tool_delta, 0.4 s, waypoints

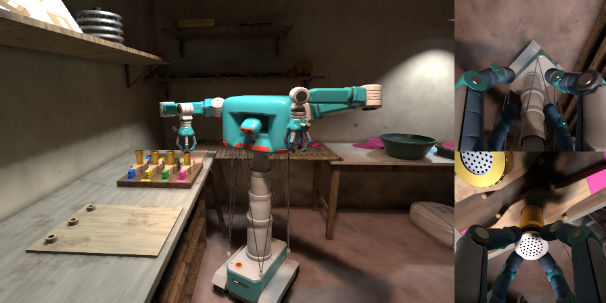R -224 337 1366, -1 100 -2, 98 1 19, 29, tips 0 -21 122, 22 0 122, 0 22 122, -20 0 122. L 284 260 1048, 1 100 1, -59 1 -81, 45, tips 0 29 124, 30 0 123, 0 -29 123, -30 0 123. Base. Camera 499, 0 25 97, 100 1 0

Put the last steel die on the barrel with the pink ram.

R500501515500500500485t500509496i486499495m503486494r513499495 L500500500500500500499i500500500m500500500r500500500 B500500500
